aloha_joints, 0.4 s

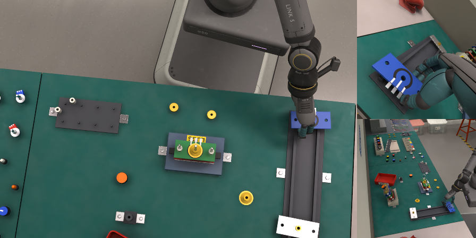R joints -48 1 -4 133 -50 16 72, 361 256 36, -1 7 -100, 95 31 1, 39, tips 13 13 104, 18 65 105, 4 64 105. Torso joints 429. Base. Camera 703 50 1344, -20 -6 -98, -27 96 -1
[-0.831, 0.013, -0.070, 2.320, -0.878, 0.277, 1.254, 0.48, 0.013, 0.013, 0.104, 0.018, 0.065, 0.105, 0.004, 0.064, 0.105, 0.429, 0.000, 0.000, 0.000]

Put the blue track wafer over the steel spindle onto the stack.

[-0.789, -0.098, -0.296, 2.211, -0.212, 0.371, 0.382, 0.30, 0.014, 0.024, 0.102, 0.018, 0.057, 0.104, 0.004, 0.060, 0.104, 0.429, 0.000, 0.000, 0.000]
